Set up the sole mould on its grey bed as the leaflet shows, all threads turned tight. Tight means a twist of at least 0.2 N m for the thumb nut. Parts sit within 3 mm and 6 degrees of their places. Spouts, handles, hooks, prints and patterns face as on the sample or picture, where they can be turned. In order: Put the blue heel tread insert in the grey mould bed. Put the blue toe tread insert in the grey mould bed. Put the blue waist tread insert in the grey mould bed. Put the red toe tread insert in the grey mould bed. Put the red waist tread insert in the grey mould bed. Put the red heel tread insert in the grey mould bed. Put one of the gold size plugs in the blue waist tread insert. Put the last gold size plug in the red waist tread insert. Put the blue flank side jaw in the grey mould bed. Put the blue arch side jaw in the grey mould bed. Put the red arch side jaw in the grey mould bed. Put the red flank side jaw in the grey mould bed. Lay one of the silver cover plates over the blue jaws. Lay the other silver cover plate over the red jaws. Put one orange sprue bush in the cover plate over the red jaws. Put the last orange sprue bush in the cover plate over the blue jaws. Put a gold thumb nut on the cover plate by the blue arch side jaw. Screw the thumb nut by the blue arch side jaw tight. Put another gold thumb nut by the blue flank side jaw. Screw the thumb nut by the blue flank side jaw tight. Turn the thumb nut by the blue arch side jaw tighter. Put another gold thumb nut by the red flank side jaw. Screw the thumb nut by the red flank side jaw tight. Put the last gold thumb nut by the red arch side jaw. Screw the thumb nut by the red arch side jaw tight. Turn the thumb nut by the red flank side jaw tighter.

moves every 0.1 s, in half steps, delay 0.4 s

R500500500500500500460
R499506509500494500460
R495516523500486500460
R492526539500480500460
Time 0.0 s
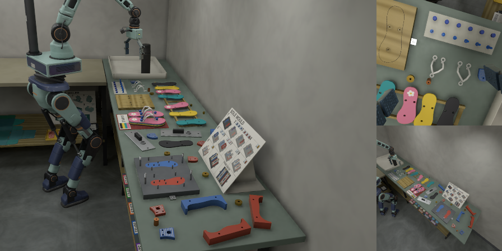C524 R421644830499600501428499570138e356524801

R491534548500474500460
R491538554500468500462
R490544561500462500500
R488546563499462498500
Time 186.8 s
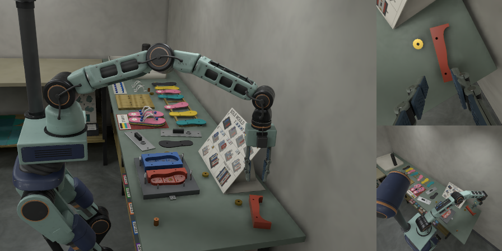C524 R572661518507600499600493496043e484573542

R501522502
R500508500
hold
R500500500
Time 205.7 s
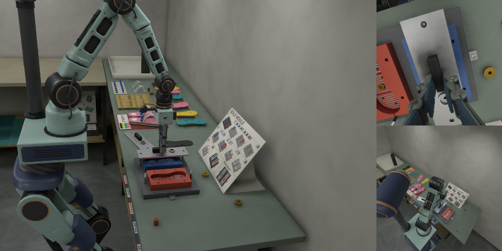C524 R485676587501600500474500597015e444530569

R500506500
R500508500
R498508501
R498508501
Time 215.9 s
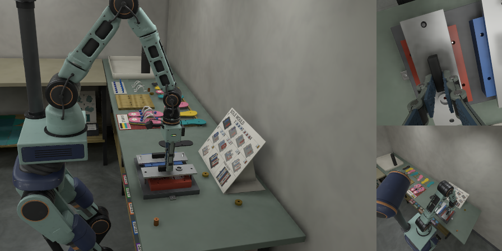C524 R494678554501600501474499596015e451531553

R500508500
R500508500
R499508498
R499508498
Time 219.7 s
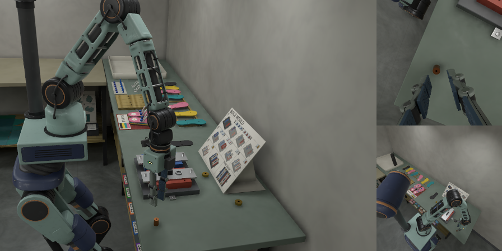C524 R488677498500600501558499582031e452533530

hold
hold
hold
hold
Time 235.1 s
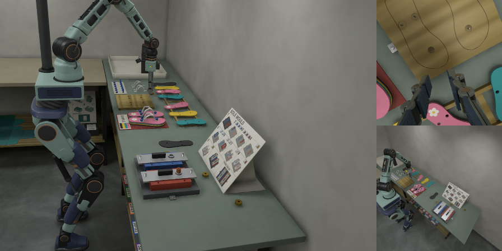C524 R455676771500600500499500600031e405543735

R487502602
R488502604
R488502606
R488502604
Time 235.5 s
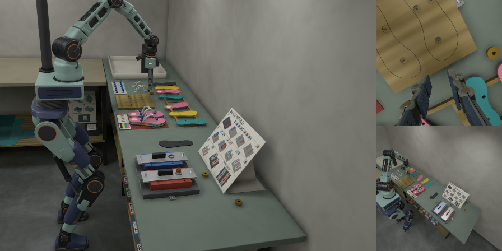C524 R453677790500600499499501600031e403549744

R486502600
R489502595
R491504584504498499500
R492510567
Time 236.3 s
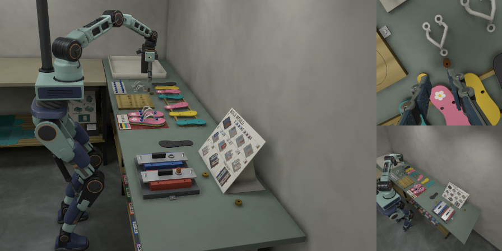C524 R448678831500600499498501600031e401576763

R500518500
hold
hold
hold
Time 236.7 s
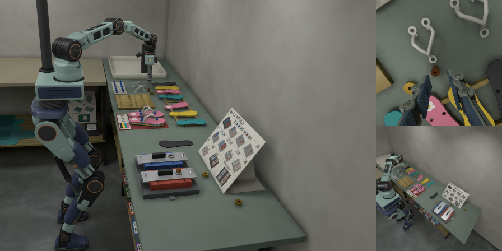C524 R447685836500600500498500600031e402587766

R499510492500500500496
R497520486
R499528490
R499534496
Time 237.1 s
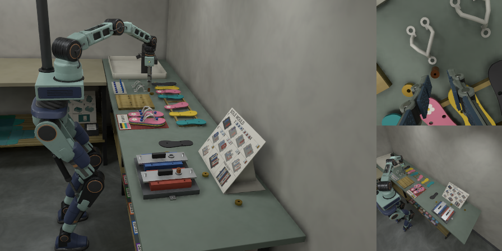C524 R447687836500600500498500600031e402588766

R499532498
R500520500
R500508500
R500504500
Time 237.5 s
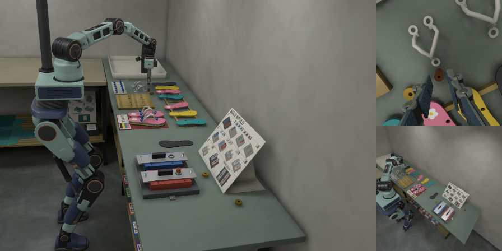C524 R447692834500600500498500600027e402587766

hold
R500500500500500500481
hold
hold
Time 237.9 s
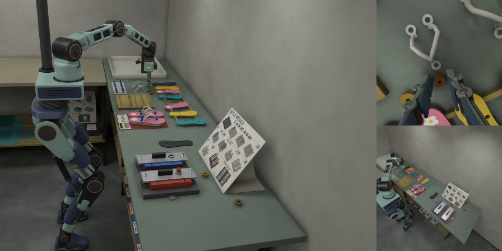C524 R447695834500600500498500600027e402590766

hold
hold
hold
hold
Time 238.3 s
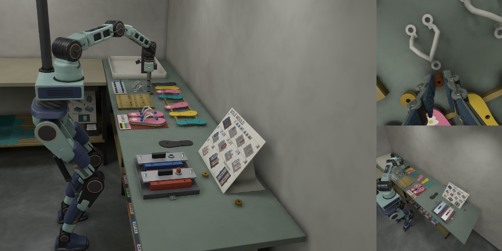C524 R447695834500600500498500600017e402591766

hold
R500476500
R500452500
R500430500
R501424497
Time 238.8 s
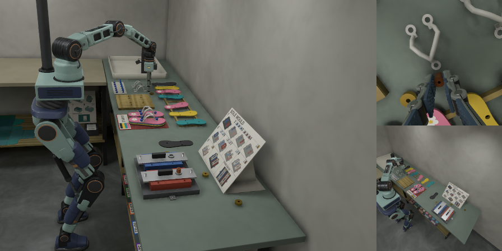C524 R447696834500600500498500600016e402591766

R502426495
R503438484
R506464464499502503500
R512484443
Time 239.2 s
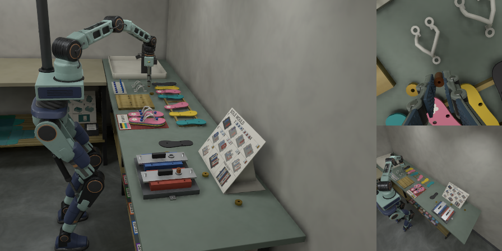C524 R447684834501600501498499600016e402584765

R519494421500504500500
R520496406
R521498397498504501500
R522500395498504501500
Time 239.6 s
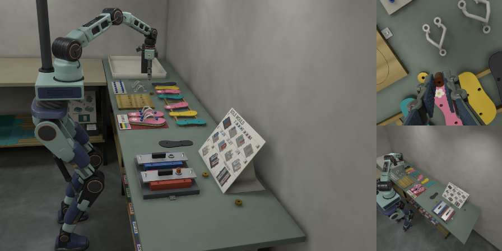C524 R448674828500600500499500600016e401573762

R522500393498504501500
R522498395498504501500
R524498392498504501500
R524498392498504501500
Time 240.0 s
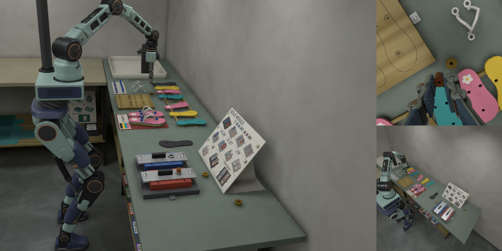C524 R452673808500600500501500600016e402559753

R522498393498504501500
R522498393498504501500
R522498395500504500500
R522498395500504500500
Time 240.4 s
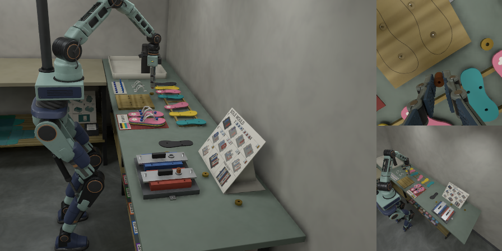C524 R457673784500600500504500600016e404549742

R522498393498504501500
R520500395498504501500
R520500395498504501500
R523498390498506501500
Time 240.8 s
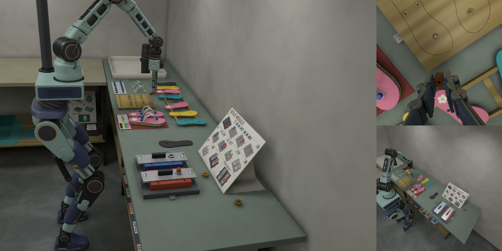C524 R462673761500600501507499600016e407542731

R524498392
R522498393500504500500
R522498393500504500500
R522500393498504501500
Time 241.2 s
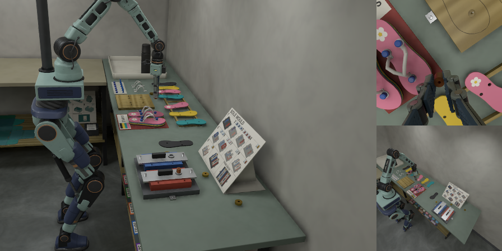C524 R466673738500600500510500599016e410538720

R522500393498504501500
R522498395498504501500
R521498391497504499500e514504457
R520500393499504498500e515506459
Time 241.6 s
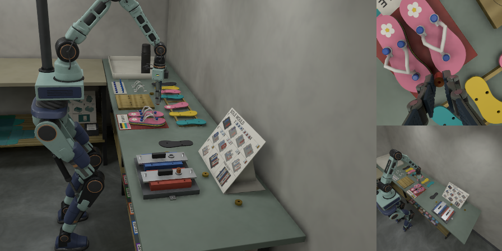C524 R471672714500600501514499599016e414536708

R522498395500504500500
R522498393498504501500
R522500393498506501500
R520500395
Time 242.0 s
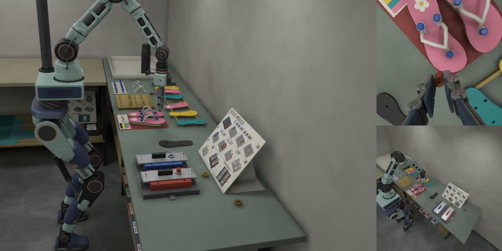C524 R476672691500600500516500599016e417537698

R522498393499504498500
R520498395499504498500
R520498395499504498500
R522500395500504500500
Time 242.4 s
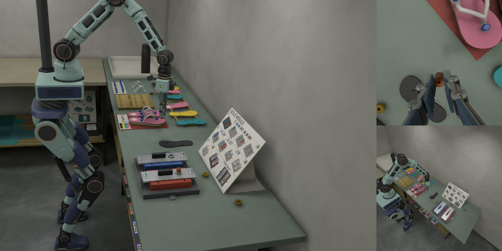C524 R481672668499600500520500598016e421539688

R522498395498504501500
R522498393498504501500
R520500395499504498500
R522500393499504498500
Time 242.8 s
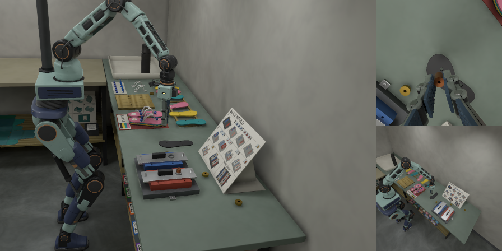C524 R485672644500600500523500597016e425544675

R522498395499504498500
R521498397497504499500
R519500404497504499500
R518502413
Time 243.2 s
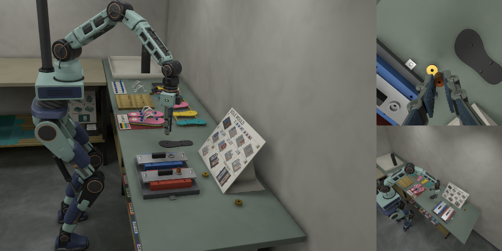C524 R490672621500600500526500597016e429553663

R516508431500504500500
R512516449
R507522472
R502522489497500499500
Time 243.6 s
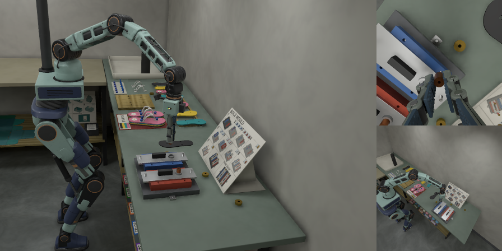C524 R495671599500600500528500596016e431565651

hold
R500502500
hold
hold
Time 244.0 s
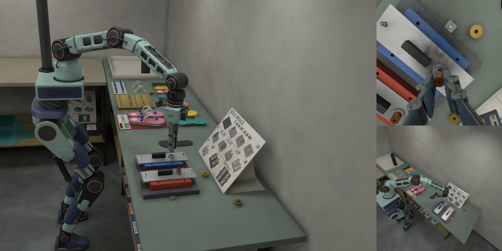C524 R497675590500600500530500595016e432577643

R499500503
R496500506
R496502506502500499500
R499506503
R500510500
R500510500
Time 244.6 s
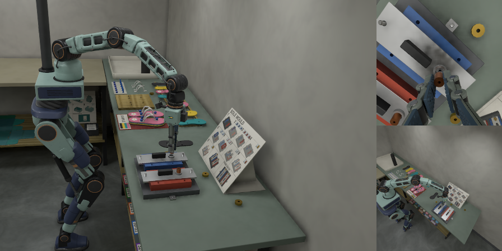C524 R497676590500600500530500595016e433577643

R500510500
R500512500
R500512500
R500510500
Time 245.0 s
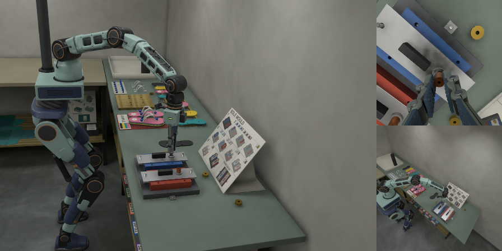C524 R496678590500600501530499595016e432577643

R500512500
R500512500
R500508500
hold
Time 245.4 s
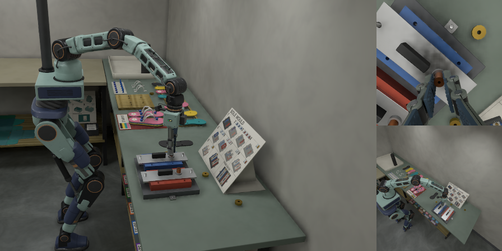C524 R496680590500600500530500595016e433578643

R500500500
hold
hold
hold
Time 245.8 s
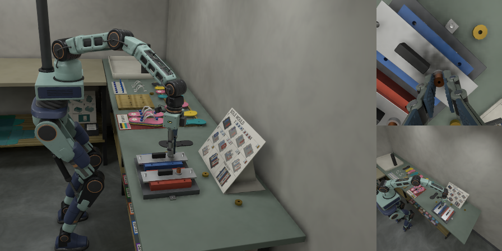C524 R496681590501600500530499595016e433580642

hold
hold
R500500500500500500510
R500500500500500500509
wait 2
R499490503
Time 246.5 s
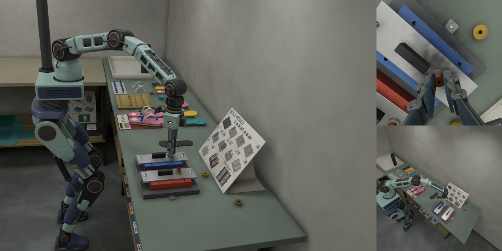C524 R496681590500600500530499595016e433579642

R499470503
R498458511500498500518
R495464527500496500500
R492478549500492500500
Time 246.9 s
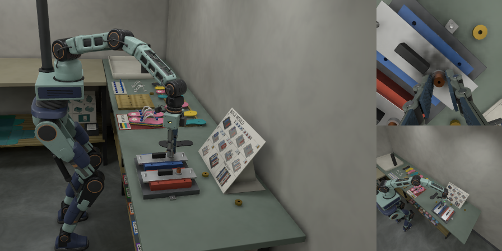C524 R496681590500600500530499595025e433579642

R489492572500488500500
R484498586500486500500
R482500600501486502500
R481500604501484502500
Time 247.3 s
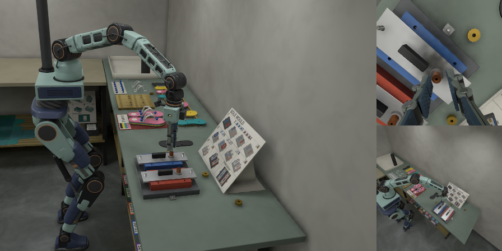C524 R495674593501600500529500596032e432572645

R482502610501484502500
R479502609500484500500
R480502607500484500500
R480502607503484501500
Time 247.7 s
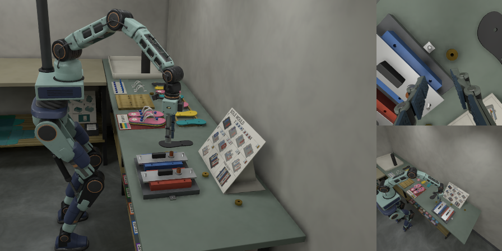C524 R492673611501600500519500598043e430559655

R481502608503482501500
R482502606501482502500
R481502608501484502500
R481502608501484502500
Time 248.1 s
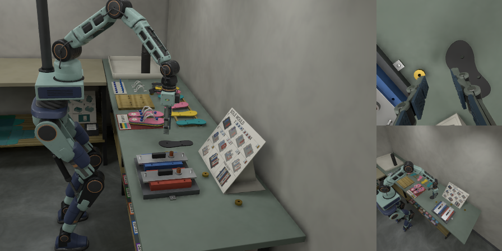C524 R488674635501600499507500600043e427549667

R482502606500484500500
R481502608502484499500
R481502608503484501500
R481502608501484502500
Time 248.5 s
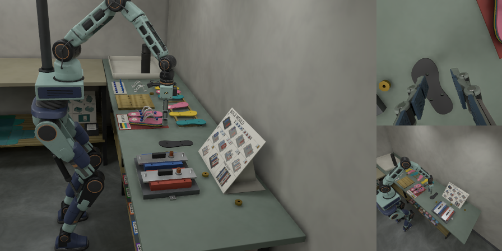C524 R484674659500600500494500600043e424543678

R481502608500484500500
R481502608500484500500
R480502607501484502500
R481502608503482501500
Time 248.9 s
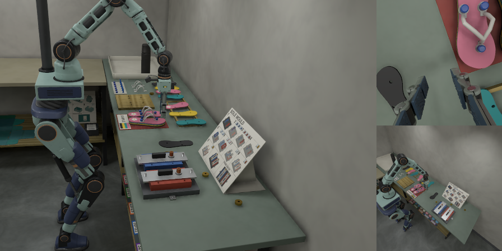C524 R479675682500600500482500598043e421539689

R482502606502482499500
R481502608500484500500
R481502608500484500500
R481502608500484500500
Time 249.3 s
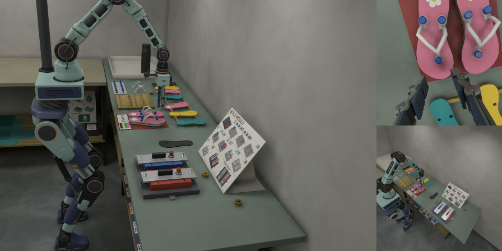C524 R475675706500600500470500595043e419538700

R483502608502484499500
R479502609502482499500
R479502609500482500500
R481502608500484500500
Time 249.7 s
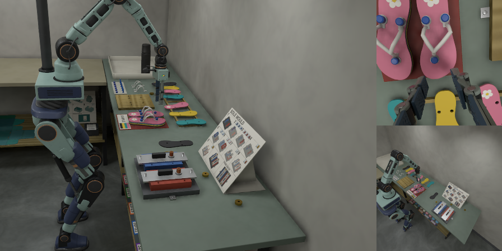C524 R471676729500600500457500591043e417539711

R481504608502484499500
R482502606502484499500
R480502607500484500500
R480502607500484500500
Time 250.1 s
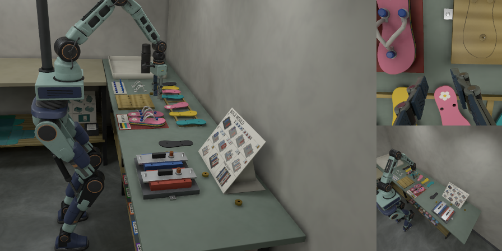C524 R467676753500600500446500584043e415542722

R481502608502484499500
R481502608502484499500
R481502608502482499500
R481504604502484499500
